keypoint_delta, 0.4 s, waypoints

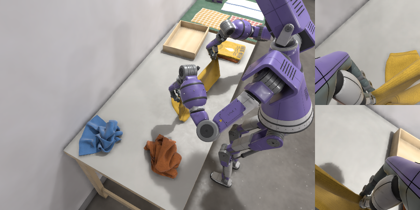R 362 926 1139, 28 94 -20, -77 34 54, 0, tips 16 40 125, 22 53 126, 2 47 124, -12 47 122. L 124 926 797, 29 94 -20, 77 -35 -54, 0, tips 16 -36 125, 21 -51 126, 4 -49 125, -12 -47 122. Base. Camera 1091, 0 78 63, 100 0 0

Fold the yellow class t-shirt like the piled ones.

R476513517499500500499500500t506546471i496469483m502491494r500501500 L476513518498501500498500500t506454472i497528485m501512493r500499500 B500500500
